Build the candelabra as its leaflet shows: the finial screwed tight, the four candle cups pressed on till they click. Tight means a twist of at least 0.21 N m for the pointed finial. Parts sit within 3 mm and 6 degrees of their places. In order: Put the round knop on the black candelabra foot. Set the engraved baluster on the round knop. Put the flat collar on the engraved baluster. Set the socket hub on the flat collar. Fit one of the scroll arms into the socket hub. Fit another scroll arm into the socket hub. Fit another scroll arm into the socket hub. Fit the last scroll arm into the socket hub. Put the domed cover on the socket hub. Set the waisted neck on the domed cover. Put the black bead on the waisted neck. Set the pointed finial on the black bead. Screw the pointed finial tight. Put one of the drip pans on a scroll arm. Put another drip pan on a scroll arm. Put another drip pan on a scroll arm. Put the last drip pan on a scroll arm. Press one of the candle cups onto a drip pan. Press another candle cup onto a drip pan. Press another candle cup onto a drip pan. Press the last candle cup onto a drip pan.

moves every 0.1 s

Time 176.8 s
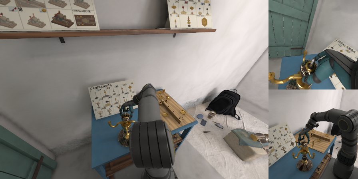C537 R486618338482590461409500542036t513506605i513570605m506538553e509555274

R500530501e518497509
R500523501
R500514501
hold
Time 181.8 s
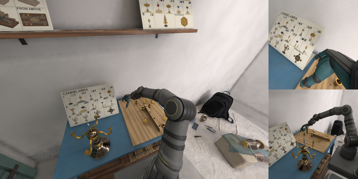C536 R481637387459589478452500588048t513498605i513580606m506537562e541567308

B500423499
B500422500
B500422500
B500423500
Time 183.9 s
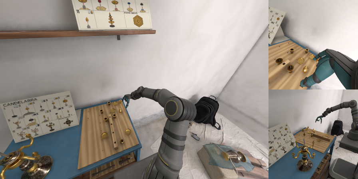C536 R480634384459589478452500588048t513498605i513580606m506537562e543564306

R492518532500515501500
R488526545499522501500
R487530551500525502500
R486531553500526502500
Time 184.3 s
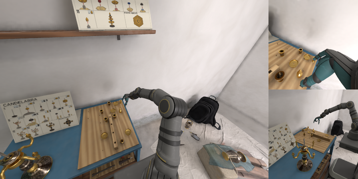C536 R477640395455588485469501595048t513498605i513580606m506537562e538568313

R486532554501527501500
R485532554500527501500
R485531553501527501500
R486528549501524501500
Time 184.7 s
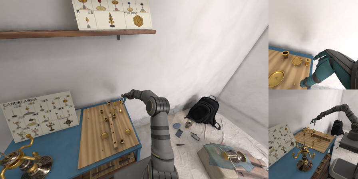C536 R473650412451587497496501600048t513498605i513580606m506537562e525576321

R488524543501521501500
R491516530501515500500
hold
hold
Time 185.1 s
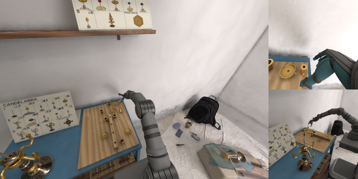C536 R470656423451587506514501599048t513498605i513580606m506537562e514585325

hold
hold
R500500500501500500500
hold
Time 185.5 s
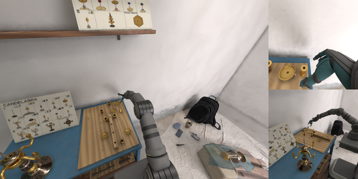C536 R469656423451587507515500599048t513498605i513580606m506537562e513585325

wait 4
R501499500
R501499499
hold
hold
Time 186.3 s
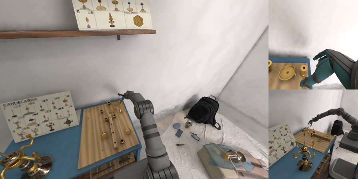C536 R469656423451587508515500599048t513498605i513580606m506537562e513585325

hold
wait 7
R493509504t500505500i500495500
R486518507t500511500i500490500
R484526508500500501500t500511500i500489500
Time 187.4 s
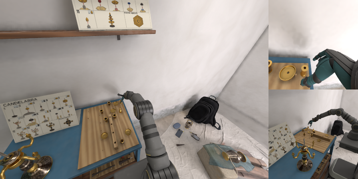C536 R468658424451587508515500599042t513502605i513576606m506537562e512587326

R487527507t500510500i500489500
R492524504i500499500
R496519502t500502500i500497500
R498512501t500498500i500497500
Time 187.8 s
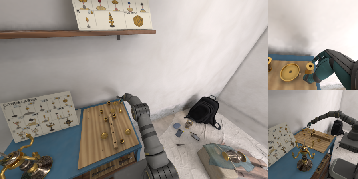C536 R465666425450586508515500599029t513511605i513568606m506537562e509594328

Rt500503500i500495500
hold
hold
Ri500497499
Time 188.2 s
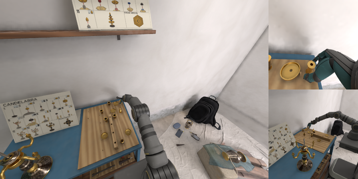C536 R464667426450586508515500599024t513514605i513563606m506537562e509595328

Rt500502500i500500499
Ri500497500
Rt500505500i500496501
Rt500505500
Rt500506500i500495500
Rt500506500i500493500
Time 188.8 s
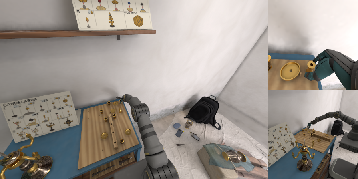C536 R464667426450586508515500599016t513519605i513558606m506537562e509595328

Rt500506500i500493500
Rt500505500i500493500
Rt500505500i501493500
Rt500506500i501493500
